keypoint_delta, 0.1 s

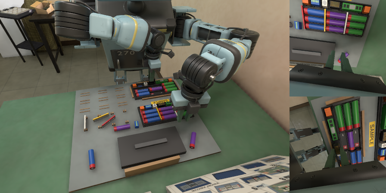R 45 485 623, 0 100 0, 26 0 -97, 15. L 152 446 341, 0 100 0, 99 0 15, 19. Base. Camera 546, 2 71 71, 100 -3 0

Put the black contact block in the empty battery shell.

R499502500503500495501500504 L500500500 B500500500
